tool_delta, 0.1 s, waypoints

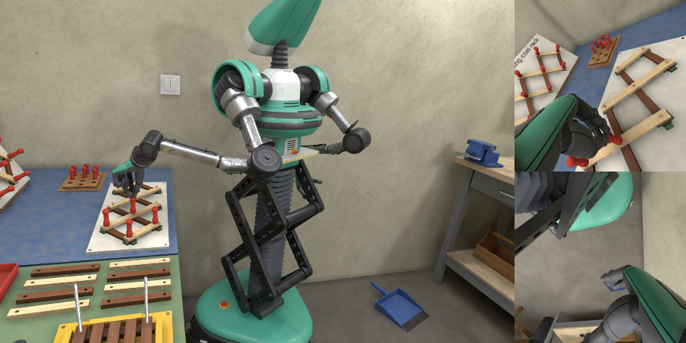R 323 575 1396, 79 28 -54, -18 95 24, 96, tips 15 -12 123, 21 106 124, 4 106 125, -13 107 122, -28 104 102. L -363 456 966, -1 100 0, 87 1 -49, 0, tips 15 -41 124, 23 -50 125, 6 -49 124, -10 -41 65, -21 -39 59. Base. Camera 557, 3 34 94, 100 -9 0

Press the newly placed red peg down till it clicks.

R500500500500500500500t500500500i500500500m500500500r500500500 L500500506500500500500t501488496i499506498m500504498r500500498l501500497 B500500500
